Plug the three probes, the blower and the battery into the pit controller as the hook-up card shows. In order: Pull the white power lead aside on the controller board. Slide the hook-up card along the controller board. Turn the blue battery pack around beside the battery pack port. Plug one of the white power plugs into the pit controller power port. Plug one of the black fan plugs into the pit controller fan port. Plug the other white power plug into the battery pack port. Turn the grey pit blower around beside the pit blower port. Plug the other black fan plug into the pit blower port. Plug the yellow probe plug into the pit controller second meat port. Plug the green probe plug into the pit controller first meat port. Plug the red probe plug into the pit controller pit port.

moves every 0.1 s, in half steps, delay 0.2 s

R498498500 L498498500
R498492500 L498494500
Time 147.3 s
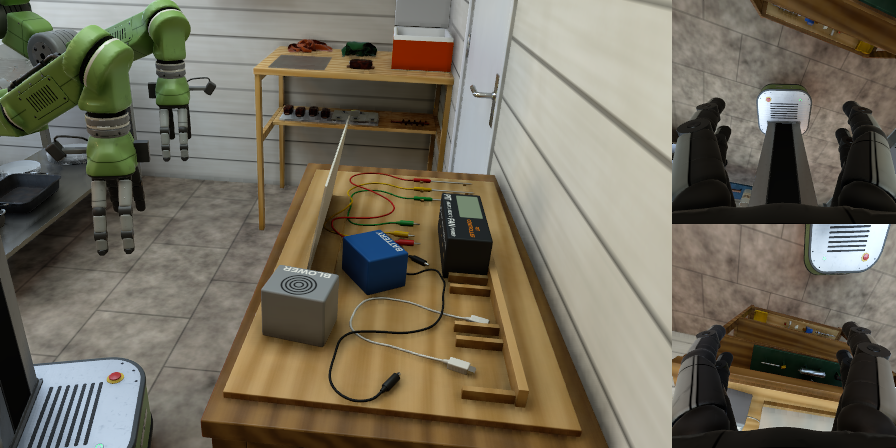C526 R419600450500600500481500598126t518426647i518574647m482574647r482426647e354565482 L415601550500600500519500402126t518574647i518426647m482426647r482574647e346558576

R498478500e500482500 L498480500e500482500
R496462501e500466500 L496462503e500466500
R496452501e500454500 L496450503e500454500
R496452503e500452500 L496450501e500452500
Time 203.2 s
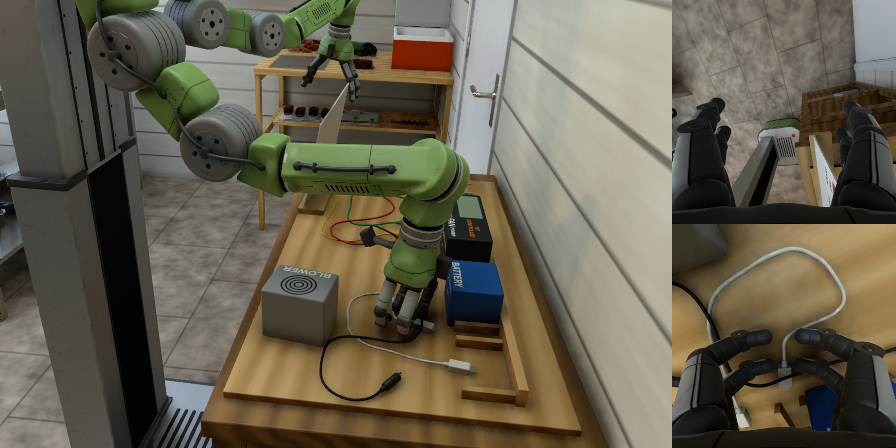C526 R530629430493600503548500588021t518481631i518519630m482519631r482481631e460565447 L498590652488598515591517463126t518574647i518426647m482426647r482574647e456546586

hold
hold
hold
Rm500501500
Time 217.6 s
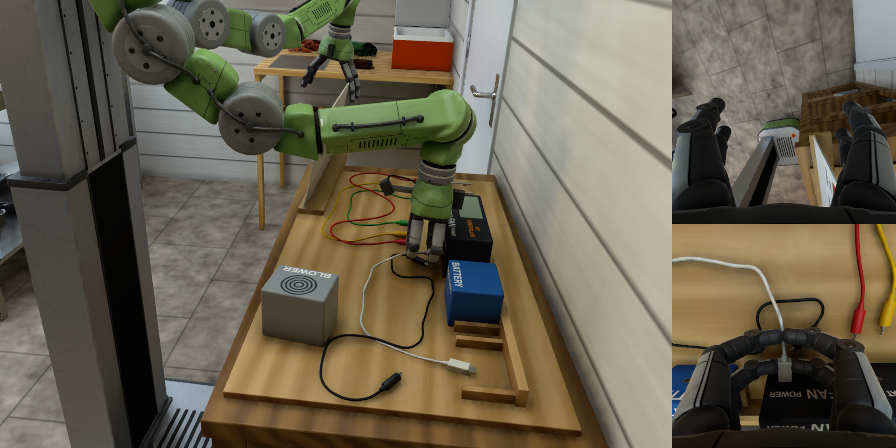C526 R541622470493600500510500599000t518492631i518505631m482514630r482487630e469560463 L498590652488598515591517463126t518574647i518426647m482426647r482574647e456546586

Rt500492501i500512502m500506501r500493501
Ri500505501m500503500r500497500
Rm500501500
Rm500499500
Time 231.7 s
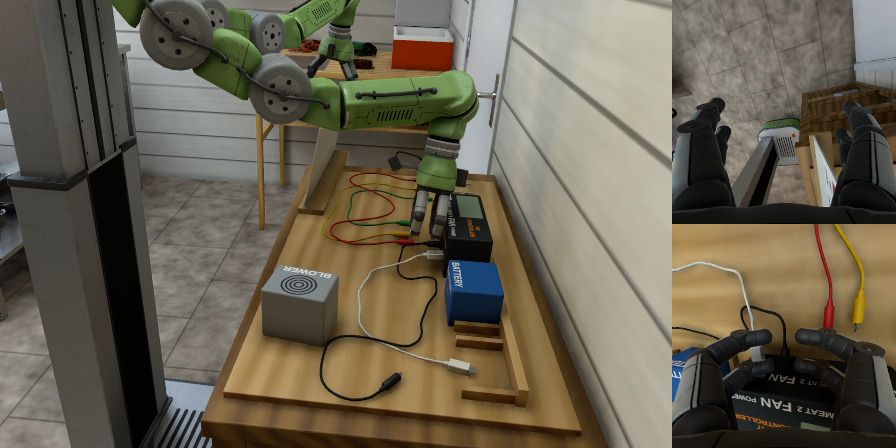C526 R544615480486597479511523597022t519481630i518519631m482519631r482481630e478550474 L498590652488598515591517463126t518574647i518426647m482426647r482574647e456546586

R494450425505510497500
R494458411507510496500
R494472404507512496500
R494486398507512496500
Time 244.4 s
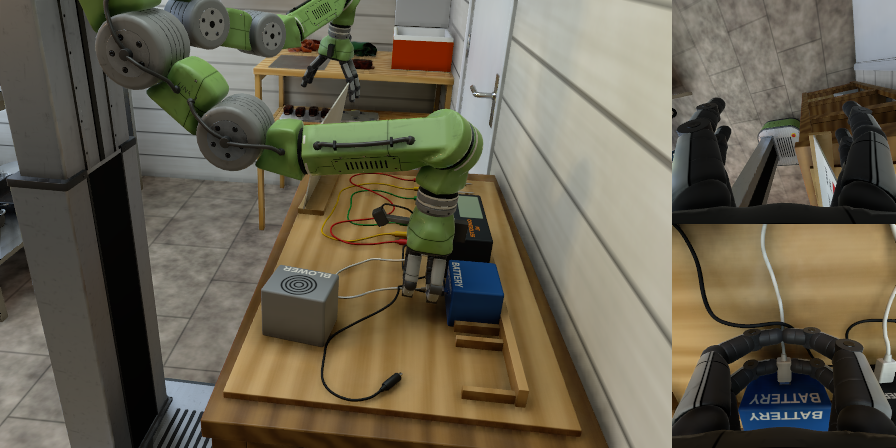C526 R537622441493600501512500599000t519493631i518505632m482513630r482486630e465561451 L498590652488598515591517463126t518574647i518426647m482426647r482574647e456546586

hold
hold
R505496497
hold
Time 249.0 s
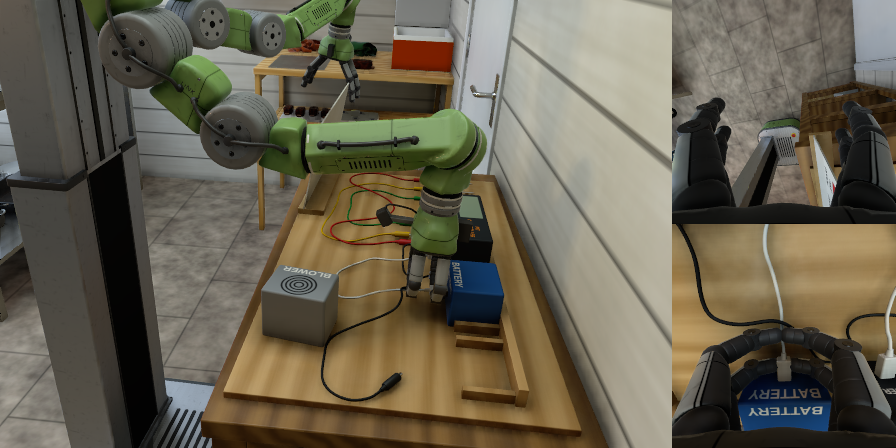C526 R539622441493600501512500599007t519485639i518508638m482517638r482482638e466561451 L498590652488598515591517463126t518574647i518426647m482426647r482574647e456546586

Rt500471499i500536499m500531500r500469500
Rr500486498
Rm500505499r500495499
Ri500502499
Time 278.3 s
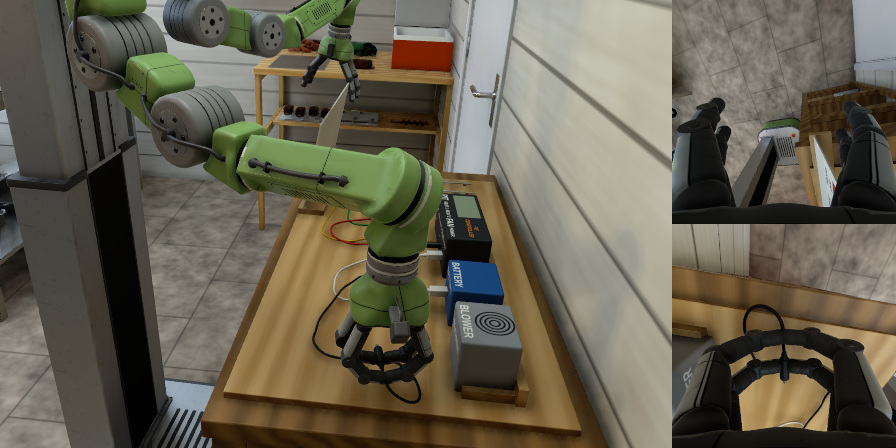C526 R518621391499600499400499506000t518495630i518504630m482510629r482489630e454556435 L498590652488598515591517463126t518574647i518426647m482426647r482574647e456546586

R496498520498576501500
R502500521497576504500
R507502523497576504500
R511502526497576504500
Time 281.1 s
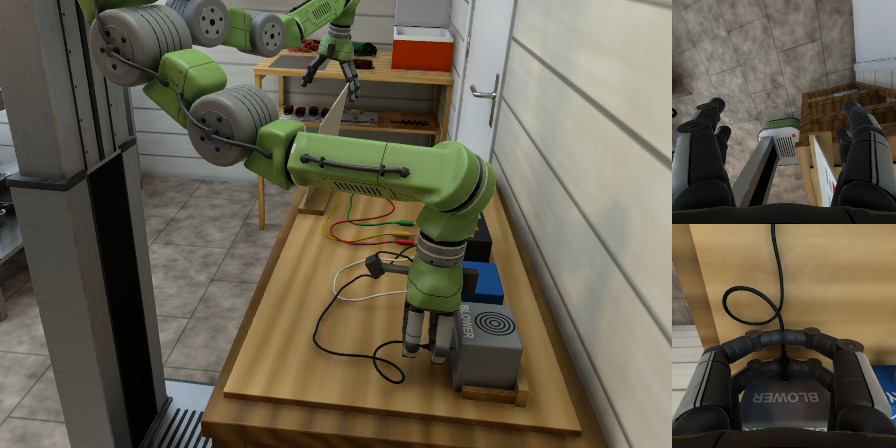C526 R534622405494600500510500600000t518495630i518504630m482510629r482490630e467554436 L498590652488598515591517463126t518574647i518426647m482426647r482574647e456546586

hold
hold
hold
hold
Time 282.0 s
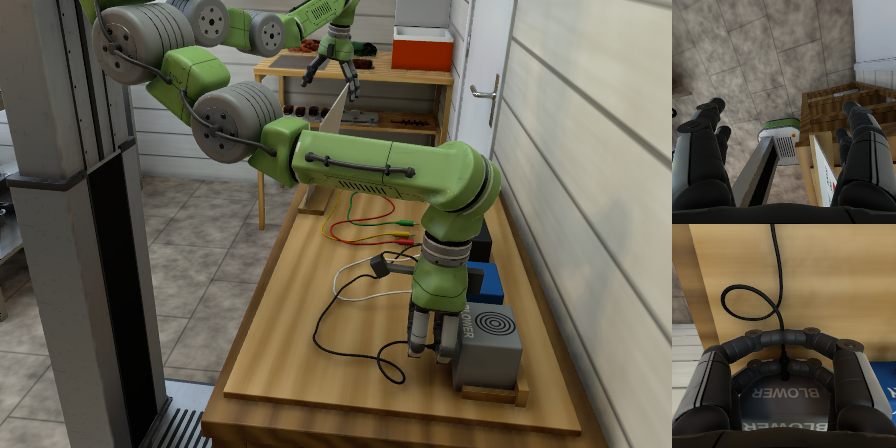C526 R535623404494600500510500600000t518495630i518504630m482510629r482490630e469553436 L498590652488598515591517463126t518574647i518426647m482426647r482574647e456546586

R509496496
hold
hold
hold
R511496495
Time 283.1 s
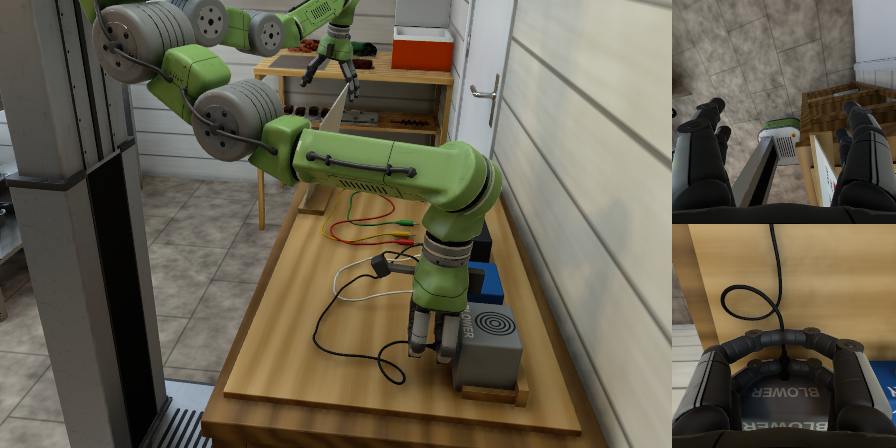C526 R535623405494600501510500600000t518495630i518504630m482510629r482490630e469553435 L498590652489598515591516463126t518574647i518426647m482426647r482574647e456546586

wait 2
R511496495
R506498495
R504498496
R501498497
R498498496
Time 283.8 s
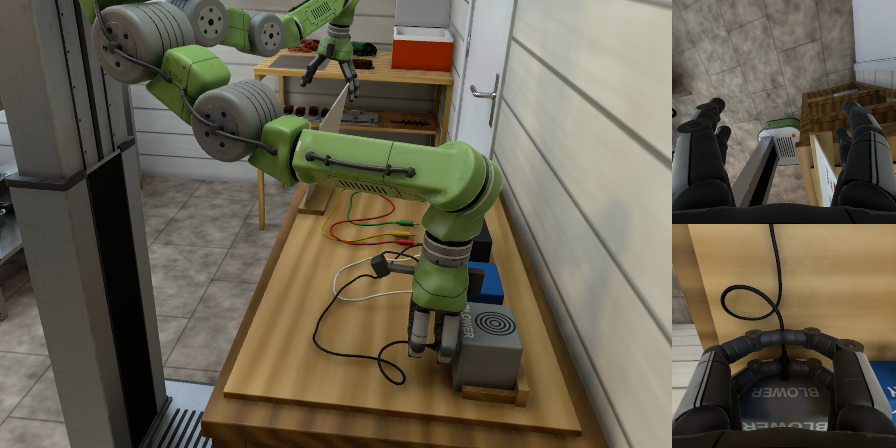C526 R535623405495600500510500600000t518495630i518504630m482510629r482490629e469553436 L498590652488598515591516463126t518574647i518426647m482426647r482574647e456546586

R498498496
R496498497
hold
hold
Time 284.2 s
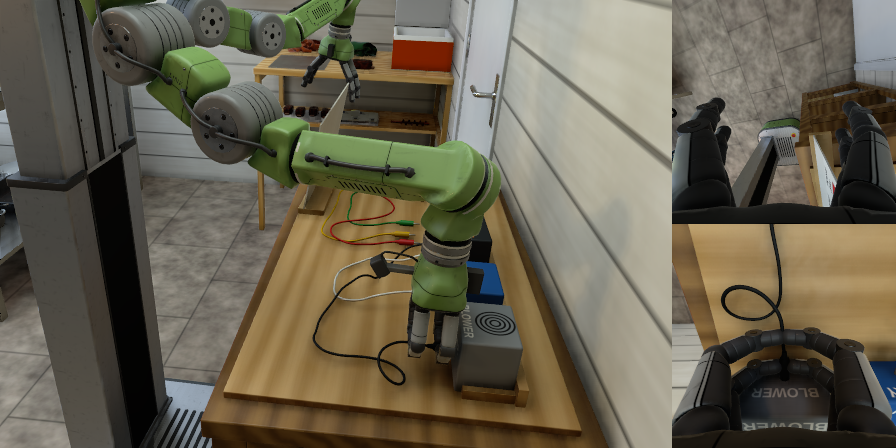C526 R535623405495600500510500600000t518495630i518504630m482510630r482490630e468554436 L498590652488598515591517463126t518574647i518426647m482426647r482574647e456546586

hold
hold
hold
hold
Rt500511492i500483488m500482489r500517489
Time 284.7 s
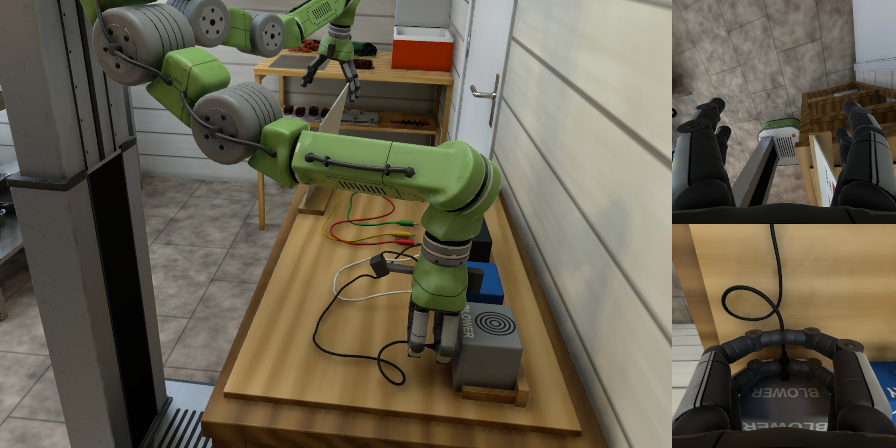C526 R535622404495600500510500600000t518495630i518504630m482510630r482490630e468554436 L498590652488598515591517463126t518574647i518426647m482426647r482574647e456546586

Rt500502497i500494495m500492495r500508495
Rt500492500i500508500m500503500r500497500
Rt500489501i500513501m500507501r500493501
Rt500488501i500514501m500507501r500492501
Rt500493501i500512501m500506501r500494501
Rt500498500i500504500m500502500r500498500
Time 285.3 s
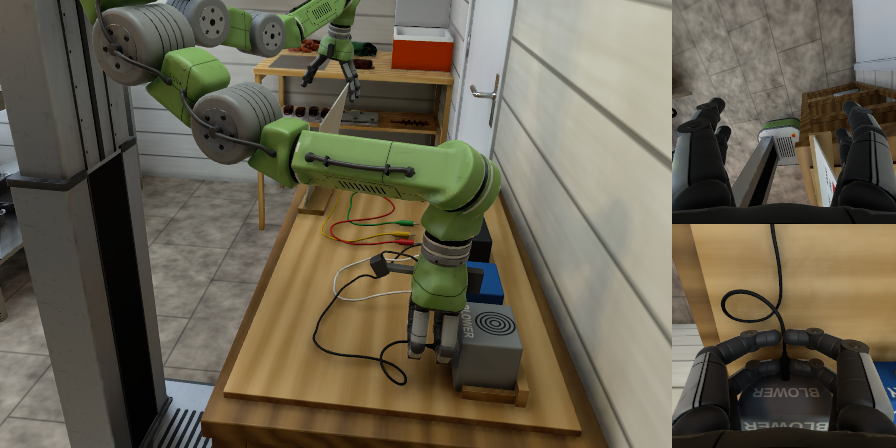C526 R535622404495600500510500600010t518486630i518512630m482515630r482486630e468554436 L498590652488598515591517463126t518574647i518426647m482426647r482574647e456546586

Rt500501500
Ri500498500m500499500
hold
hold
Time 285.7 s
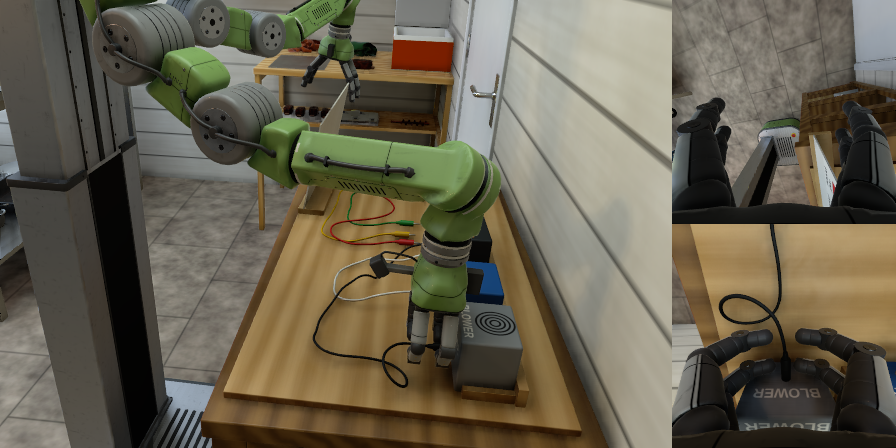C526 R535622404494600500510500600019t518483631i518518630m482518631r482482630e468554436 L498590652488598515591517463126t518574647i518426647m482426647r482574647e456546586

hold
R497494499
R497482499
R496466502
R497450504
R496448513500498500500
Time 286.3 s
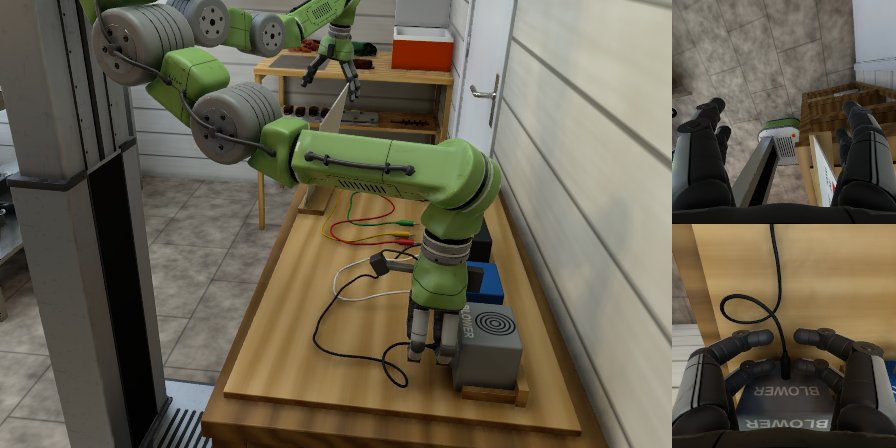C526 R535620404495600500510500600019t518483631i518518630m482517631r482482630e467553436 L498590652488598515591517463126t518574647i518426647m482426647r482574647e456546586

R493460530500494500500
R488476555501490502500
R484484580502488504500
R482490594502486504500
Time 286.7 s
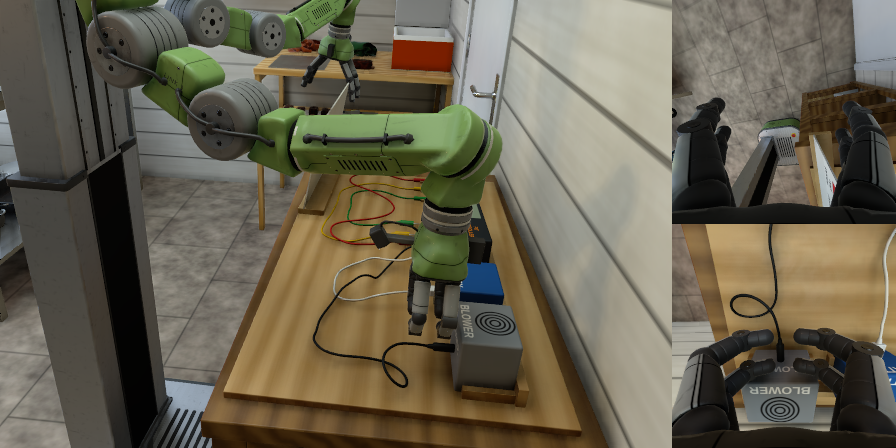C526 R534611409495600500507501600019t518483631i518518630m482517631r482482630e465554439 L498590652488598515591517463126t518574647i518426647m482426647r482574647e456546586

R481498601501484502500
R481504604501484502500
R479510605500484504500
R480512602500484504500
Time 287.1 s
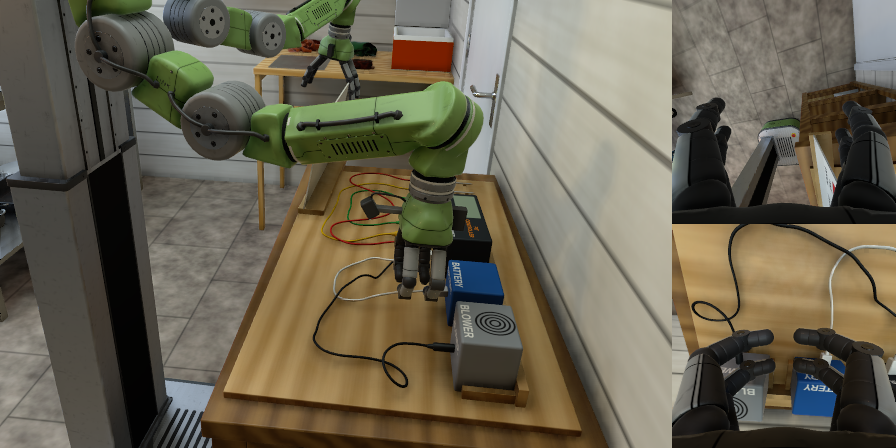C526 R531610428494600499496500600019t518483631i518518630m482517631r482482630e459557449 L498590652488598515591517463126t518574647i518426647m482426647r482574647e456546586

R481516601502482504500
R483516596502484504500
R483516587501486502500
R487510567501490502500
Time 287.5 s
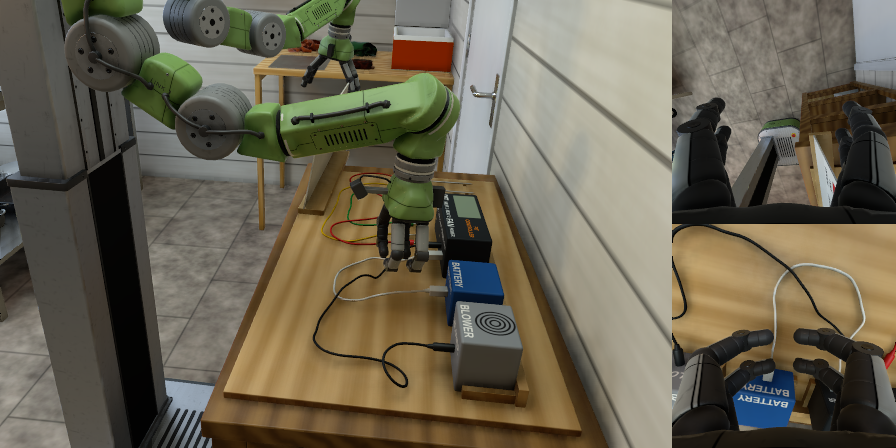C526 R527613450491600498484501599019t518483631i518518630m482517631r482482630e456560457 L498590652488598515591517463126t518574647i518426647m482426647r482574647e456546586

R488508544503492501500
R494504523
R495502507
hold
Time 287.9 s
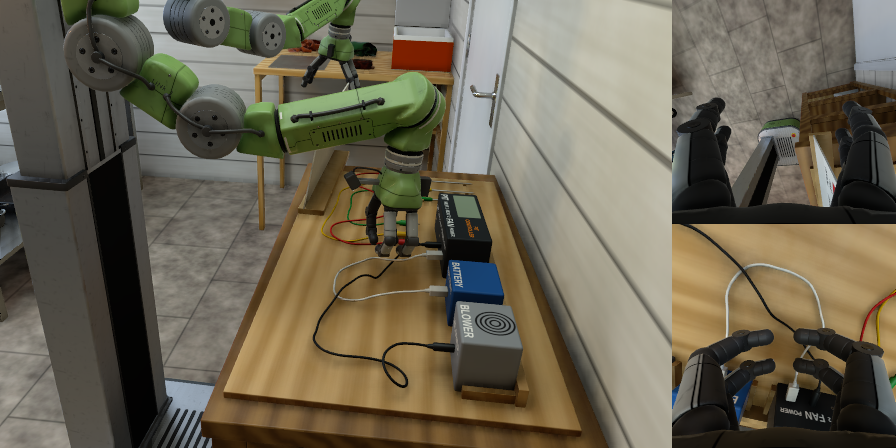C526 R525615463490599497477500597019t518483631i518518630m482517631r482482630e454561460 L498590652488598515591517463126t518574647i518426647m482426647r482574647e456546586

R499498498500500500500
R499498498
hold
B500503500
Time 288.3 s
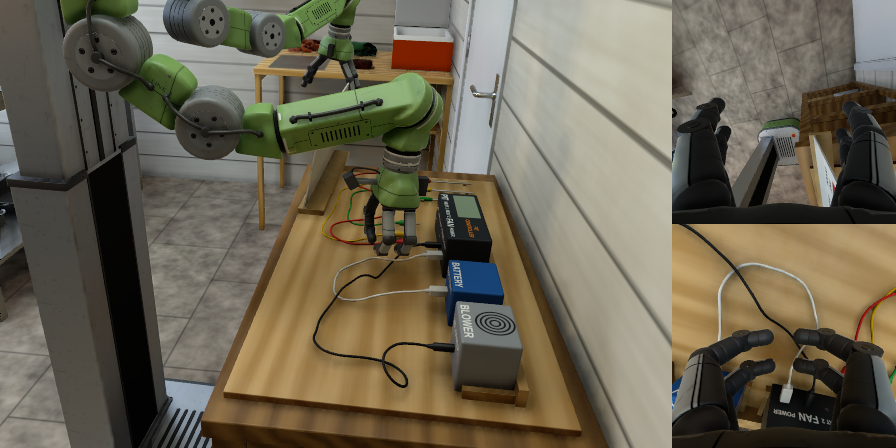C526 R525615463490599498477500597019t518483631i518518630m482517631r482482630e454561460 L498590652488598515591517463126t518574647i518426647m482426647r482574647e456546586

B500513500
B500527500
R498498505 B500539499
B500546499
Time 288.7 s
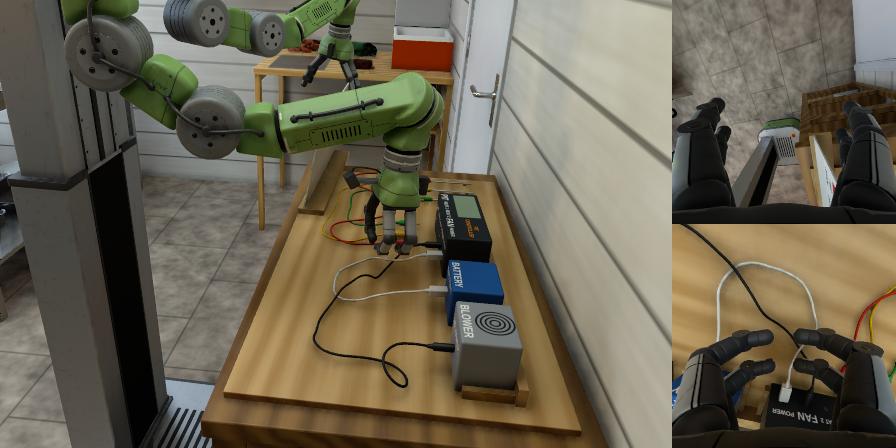C526 R525615465490600498477499597019t518483631i518518630m482517631r482482630e455561465 L498589654488598516591517463126t518574647i518426647m482426647r482574647e457546591

B499549500
B499545500
B500537500
B500523499
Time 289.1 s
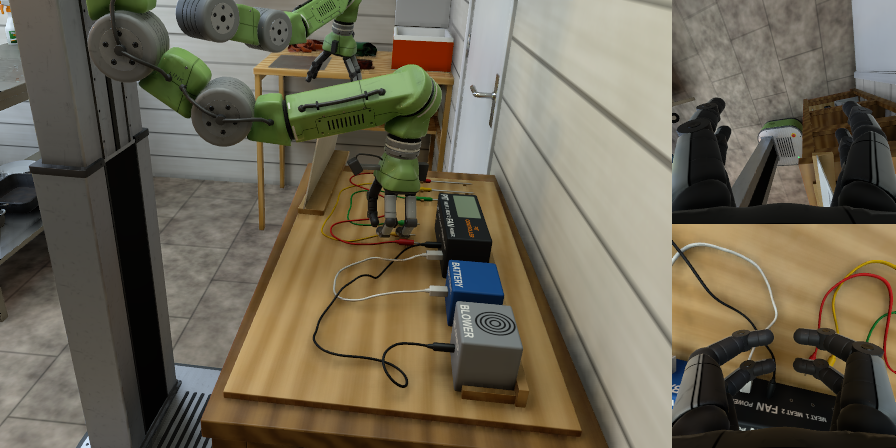C526 R527615486490599497477500597019t518483631i518518630m482517631r482482630e457561484 L501591675488598515591517463126t518574647i518426647m482426647r482574647e459546610

B500510500
hold
hold
hold
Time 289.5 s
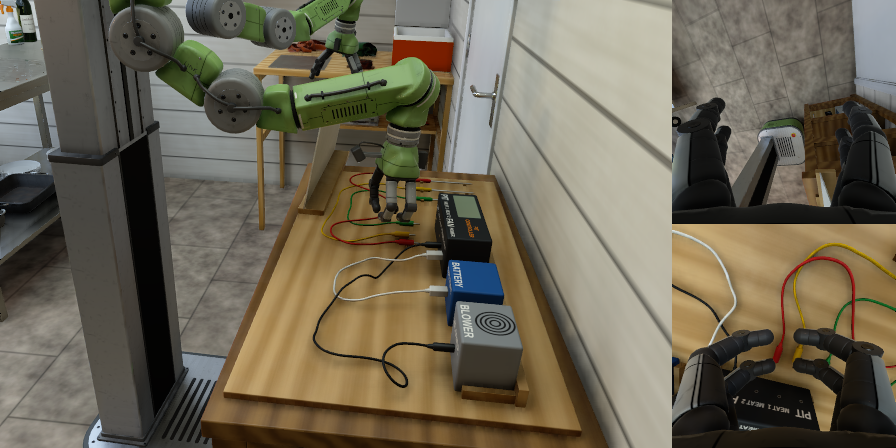C526 R528615494490599497478500597019t518483631i518518630m482517631r482482630e457561490 L502591683488598515591517463126t518574647i518426647m482426647r482574647e460546615

hold
hold
hold
hold
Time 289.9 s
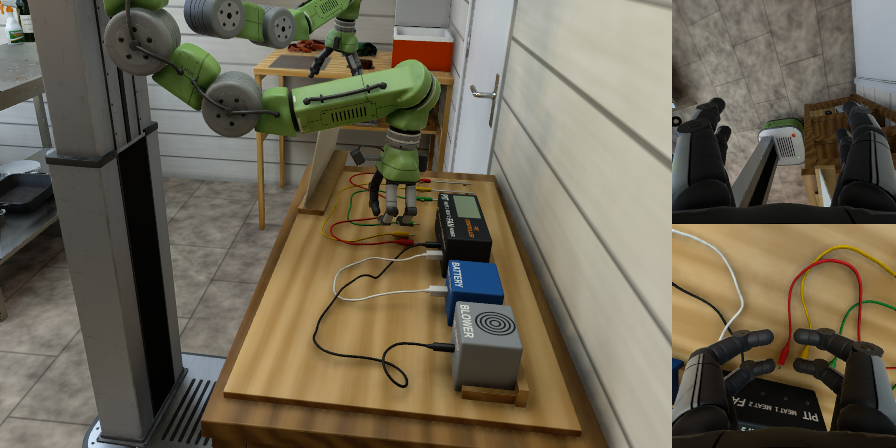C526 R528615492490599498478500597019t518483631i518518630m482517631r482482630e458561490 L502590681488598515591517463126t518574647i518426647m482426647r482574647e460546616

hold
hold
R498500496
R497508499500498500500i500499499m500498499r500501499
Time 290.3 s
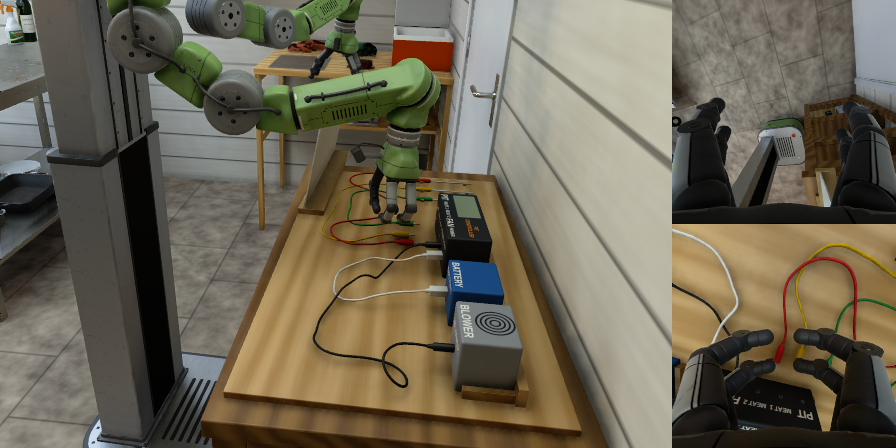C526 R528615493490599498478500597019t518483631i518518630m482517631r482482630e458561490 L502590682488598515591517463126t518574647i518426647m482426647r482574647e460546616

R498516501500494500500t500503498i500494497m500494497r500506497
R496530497500488500500t500500499i500499500m500499500r500501500
R497540495502486499500t500503498i500495498m500495498r500505498
R497540495502488499500t500500501i500501502m500502502r500499502
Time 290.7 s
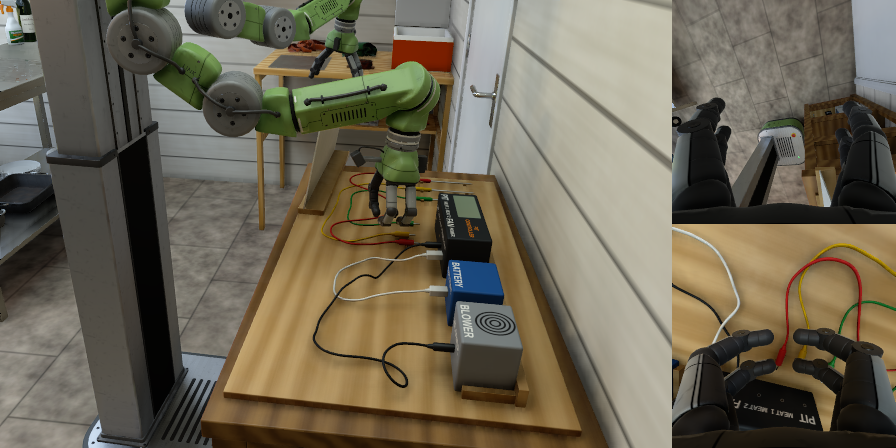C526 R528618493490599497475500597015t518484630i518515629m482514629r482485629e457562490 L502590682488598515591517463126t518574647i518426647m482426647r482574647e460546616

R497532495t500501501i500498500m500498500r500502500
R496528497499496498500i500502502m500502502r500498502
R496526497t500500501
R497518499
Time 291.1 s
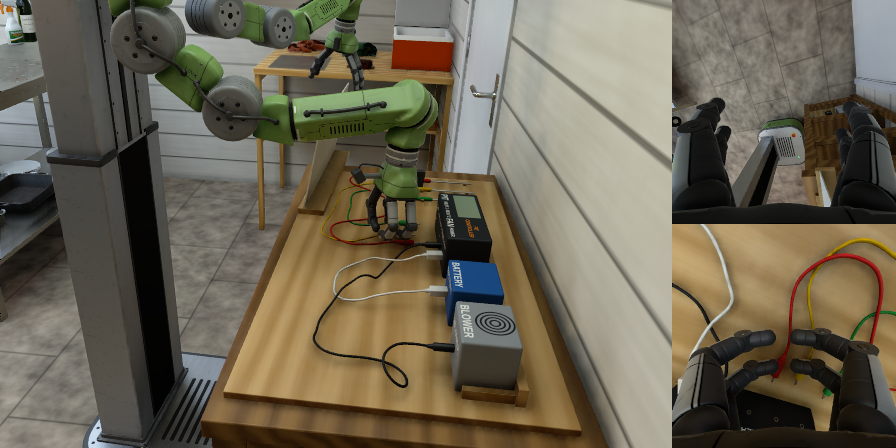C526 R528625492490599497468499595013t518485630i518514630m482514630r482486630e457564490 L502590682488598515591517463126t518574647i518426647m482426647r482574647e460546616

R497512499m500501500
R497506499
hold
hold
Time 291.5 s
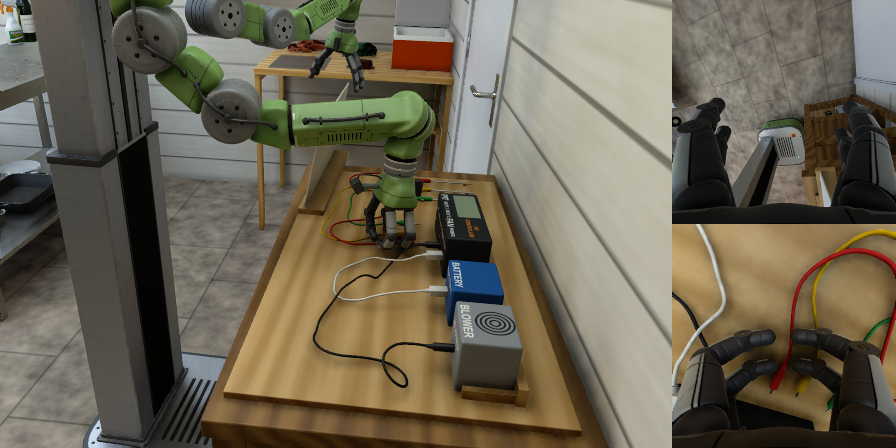C526 R528629492491600497467500595014t518485631i518515631m482515631r482485631e457565490 L502590682488598515591517463126t518574647i518426647m482426647r482574647e460546616

R499500498t500502500i500498500m500498500r500502500
Rt500505500i500495500m500495500r500505500
Rt500505500i500495500
Rt500504500i500495500m500495500r500505500
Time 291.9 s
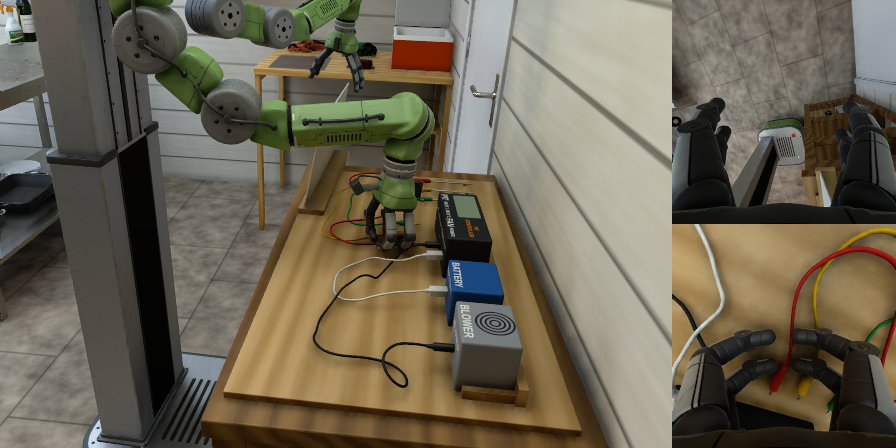C526 R528629492491600497467500595013t518486631i518514631m482515631r482485631e457565490 L502590682488598515591517463126t518574647i518426647m482426647r482574647e460546616

Rt500504500i500495500m500495500r500505500
Rt500504500i500495500m500495500r500505500
Rt500504500i500495500m500495500r500505500
Rt500504500i500495500m500494500r500505500
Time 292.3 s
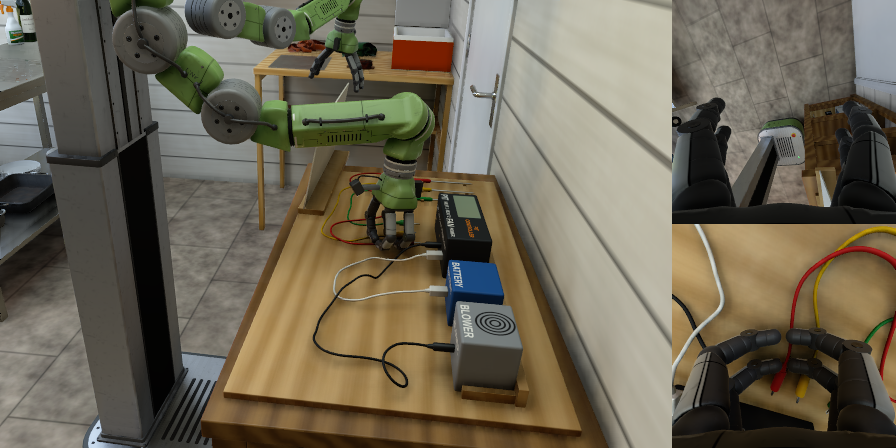C526 R528629492491600497467500595001t518491631i518508631m482510631r482491631e457565490 L502590682488598515591517463126t518574647i518426647m482426647r482574647e460546616

Rt500505499i500494499r500506499
Rt500505499i500494499m500494499r500506499
Rt500506499m500498499r500504499
Rt500502498i500495497m500495497r500504497
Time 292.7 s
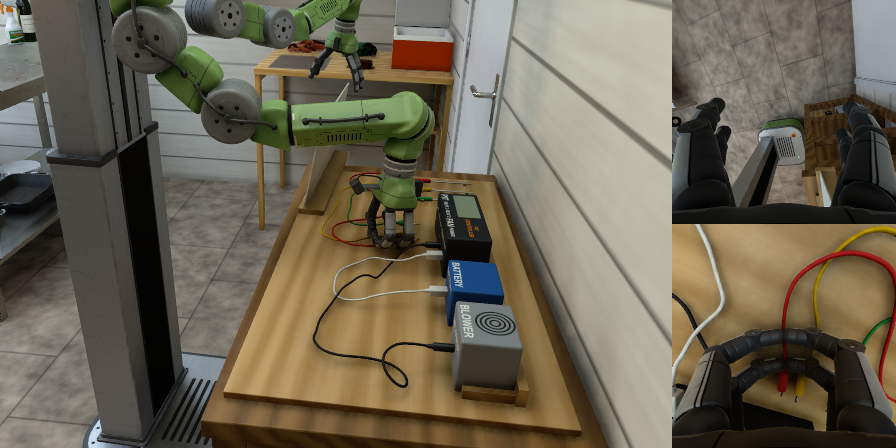C526 R528629492491600497467500594000t518494632i518506632m482508632r482493632e457565490 L502590682488598515591517463126t518574647i518426647m482426647r482574647e460546616

Rt500506495i500490493m500490494r500509494
Rt500509493i500485490m500485491r500514491
Rt500512492i500482488m500482489r500517489
R496492497t500511492i500482488r500517489
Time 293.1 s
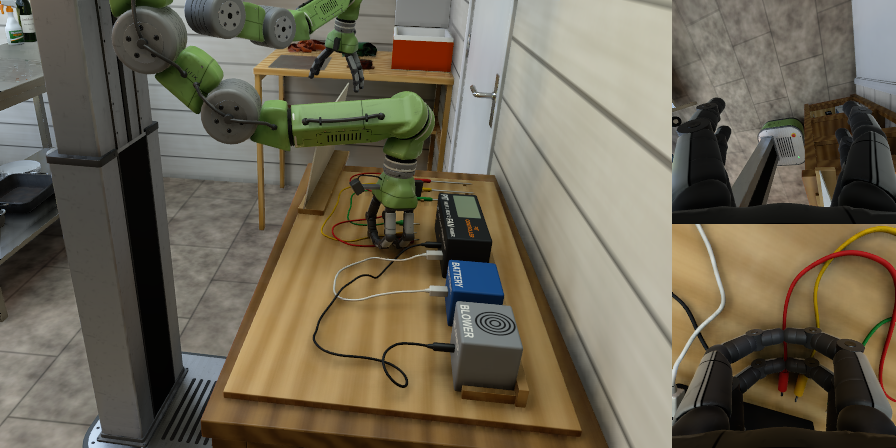C526 R528629492491600497467500595000t518495632i518506632m482508632r482494631e457565490 L502590682488598515591517463126t518574647i518426647m482426647r482574647e460546616

R494482496
R494468501500502500500
R493460508500504500500
R497466526500510500500
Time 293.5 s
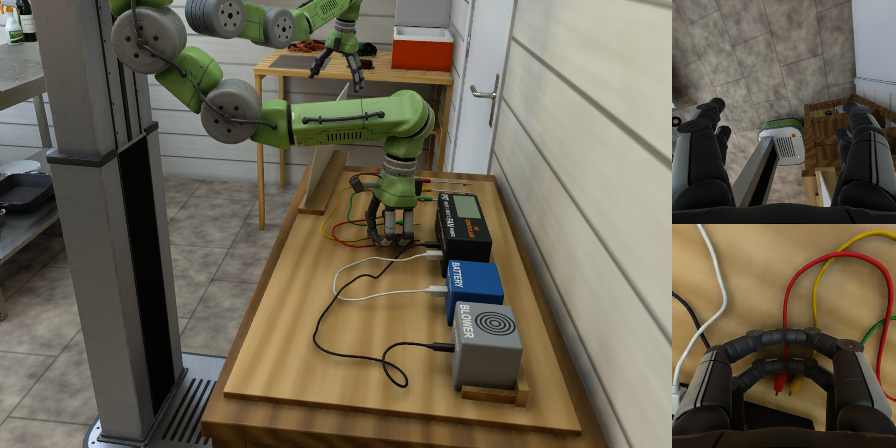C526 R528627492491600497467500595000t518495632i518505632m482506631r482495631e456564490 L502590682488598515591517463126t518574647i518426647m482426647r482574647e460546616

R505480549500516500500
R514492572501522502500
R518496589501526502500
R520498597500530500500
